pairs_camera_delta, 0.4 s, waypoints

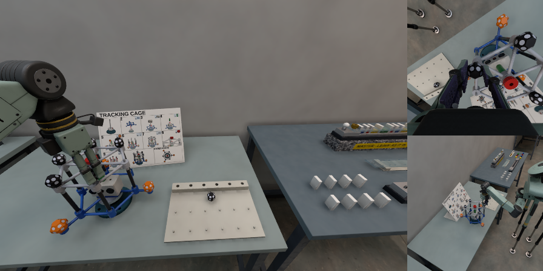R -315 102 416, 1 84 55, -89 -24 39, 30. Base. Camera 580, 0 -83 -55

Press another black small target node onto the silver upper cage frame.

position x=-7 y=-1 z=-2 rotation rx=+0.0 ry=-0.1 rz=+0.5 grip=-30 | base forward=+0 left=+0 turn_left=+0.0
